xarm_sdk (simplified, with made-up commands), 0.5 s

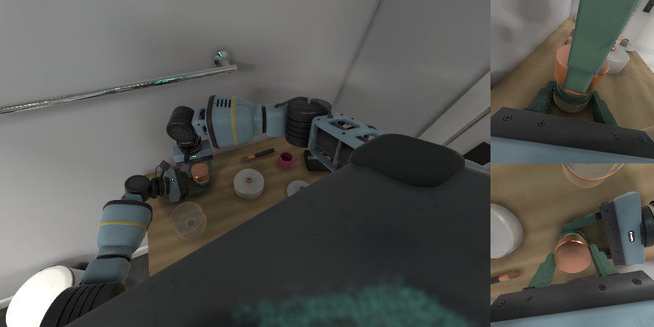R 529 -80 77, 0 0 -100, 24 97 0, 61. L 529 -75 14, -7 -92 -39, -100 8 0, 61. Base. Head -30 52. Camera 136 -38 582, 53 -31 -79, -50 -86 0
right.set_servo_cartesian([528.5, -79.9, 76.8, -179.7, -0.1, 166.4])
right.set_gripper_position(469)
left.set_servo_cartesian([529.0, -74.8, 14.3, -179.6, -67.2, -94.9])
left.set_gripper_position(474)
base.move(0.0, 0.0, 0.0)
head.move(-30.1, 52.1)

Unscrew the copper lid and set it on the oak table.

right.set_servo_cartesian([454.0, -93.0, 83.4, -179.8, 0.2, 151.0])
right.set_gripper_position(395)
left.set_servo_cartesian([529.0, -74.9, 14.3, -179.6, -67.0, -94.9])
left.set_gripper_position(398)
base.move(-0.1, 0.0, 0.0)
